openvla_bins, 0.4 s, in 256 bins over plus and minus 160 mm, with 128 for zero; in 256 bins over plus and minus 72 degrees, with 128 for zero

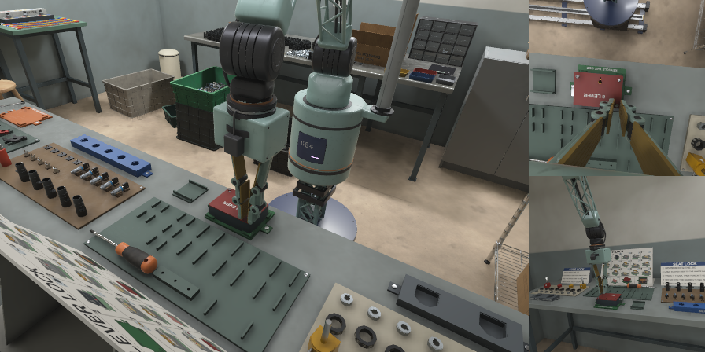R -34 76 718, -5 83 56, 82 35 -45, 15. Base. Camera 1386, 5 -83 -56

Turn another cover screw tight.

128 131 131 128 129 129 20 128 128 128
